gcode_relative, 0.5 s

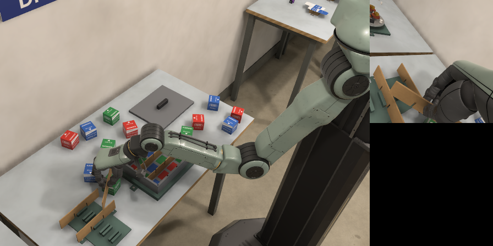R 614 -377 124, 7 -5 -100, 73 -68 8, 0, tips 19 47 149, 31 64 150, 8 65 149, -13 50 68. Base. Camera 987 362 1189, -50 -53 -69, -78 62 9

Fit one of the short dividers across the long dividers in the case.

G91 G1 X-57.8 Y-9.4 Z2.9 A0.6 B-0.6 C20.5 S0.0
M100 (ring) 0.0 0.9 -0.3
